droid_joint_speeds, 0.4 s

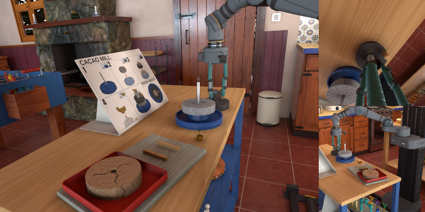R joints 60 -22 59 59 -21 74 -42, 521 -434 64, 0 0 -100, -28 -96 0, 54. Torso joints 717. Camera 320 511 334, 43 -85 -32, -90 -43 -7

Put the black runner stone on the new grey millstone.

[-0.04, 0.04, -0.16, -0.01, -0.07, 0.20, -0.08, 0.66, 0.001]
